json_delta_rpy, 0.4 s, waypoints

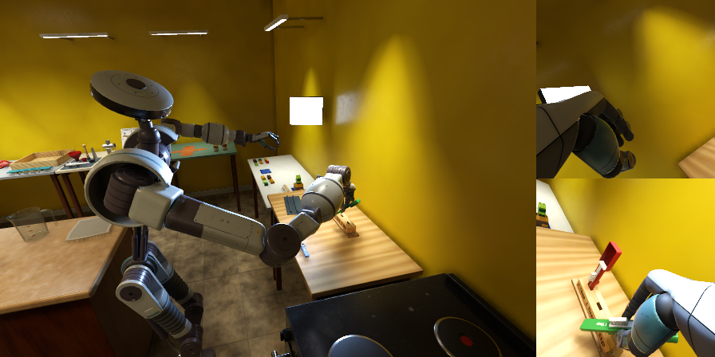R 881 24 159, 5 -1 -100, 82 56 3, 8, tips 22 38 153, 23 78 155, 9 55 81. L 691 668 303, 70 -13 -70, -69 12 -71, 18, tips 21 -39 154, 33 -77 155, 9 -77 154. Base. Camera 296 -958 818, 18 89 -41, 97 -22 -5

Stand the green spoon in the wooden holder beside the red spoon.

{"right": {"position": {"x": 18.7, "y": 27.1, "z": 5.5}, "rotation": {"roll": -5.8, "pitch": -4.3, "yaw": 17.0}, "grip": 0.00, "thumb": {"thumb_x": 0.1, "thumb_y": 4.6, "thumb_z": -0.9}, "index": {"index_x": 1.0, "index_y": -5.0, "index_z": -1.3}, "middle": {"middle_x": 0.0, "middle_y": -0.4, "middle_z": 5.4}}, "left": {"position": {"x": 0.0, "y": -0.2, "z": 0.5}, "grip": 0.16, "index": {"index_x": 0.0, "index_y": 0.1, "index_z": 0.0}, "middle": {"middle_x": 0.0, "middle_y": 0.1, "middle_z": 0.0}}}
